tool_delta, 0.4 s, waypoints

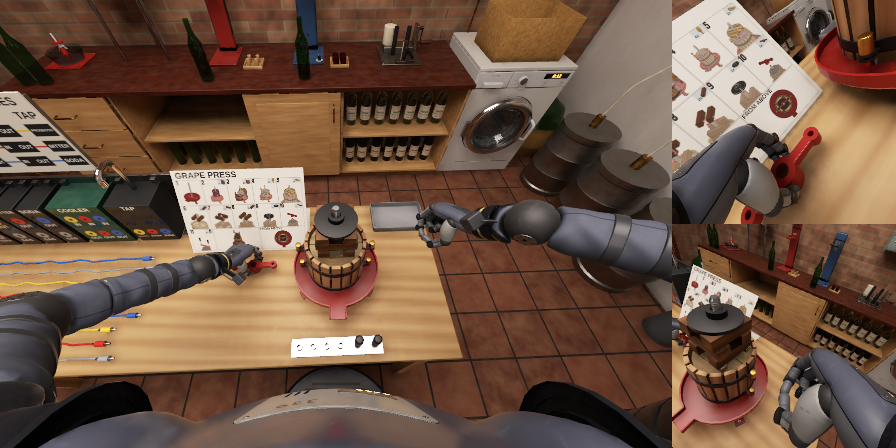R 198 508 314, -38 92 -10, -26 0 97, 0, tips 18 39 106, 20 51 107, 6 44 68, -10 41 61, -21 40 55. L -279 798 383, 12 99 4, -37 8 -93, 31, tips 16 -23 124, 24 -68 125, 6 -70 125, -10 -40 60, -21 -39 54. Base. Head 0 55. Camera 831, 0 82 57, 100 0 0

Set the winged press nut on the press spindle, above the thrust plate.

R500499500500500500501t500501500i500498499m500500500r500500500l500500500 L531492417501499494485t502475492i498514496m500514495r500499498l500499499 B500500500
